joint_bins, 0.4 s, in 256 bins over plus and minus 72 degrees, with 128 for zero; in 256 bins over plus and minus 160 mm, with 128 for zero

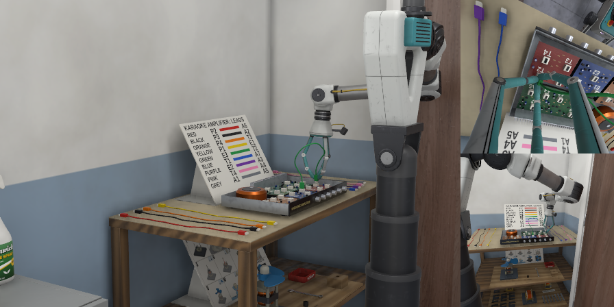R joints 24 67 -33 93 73 -82 -67, 488 -532 903, 3 9 -100, 16 98 9, 4, tips 0 -3 196, 9 2 198, -12 6 199. Torso joints 496. Base. Camera -606 1649 1345, 55 -82 -15, -83 -56 0

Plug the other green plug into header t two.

128 127 128 127 128 128 127 6 128 128 128 128 128 128 128 128 128 128 128 128 128
